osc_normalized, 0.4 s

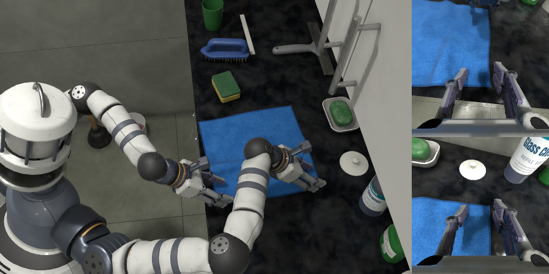R 552 -454 934, 50 -47 -72, -59 -80 11, 54. L 363 -291 934, 49 -52 -70, -63 -77 13, 54. Camera -22 -597 1972, 40 36 -84, 64 -77 -3

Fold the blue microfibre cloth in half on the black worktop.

[-0.001, -0.001, -0.064, 0.000, 0.000, 0.000, 0.11, -0.001, -0.003, -0.067, 0.000, 0.000, 0.000, 0.09]
